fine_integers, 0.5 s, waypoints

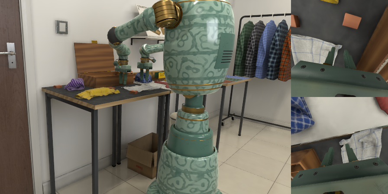R 512 -158 855, -1 1 -100, -100 -1 1, 38. L 525 49 844, 0 0 -100, 100 -1 0, 28. Base. Camera -597 1108 1094, 64 -74 -22, -75 -66 4
51234,-15819,85536,-22329,22077,149,3779,52515,4902,84427,22298,22072,27,2808,0,0,0

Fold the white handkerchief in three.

50518,-16057,81738,-22281,22031,58,3779,52493,5045,81750,22278,22042,126,2808,3,-10,1
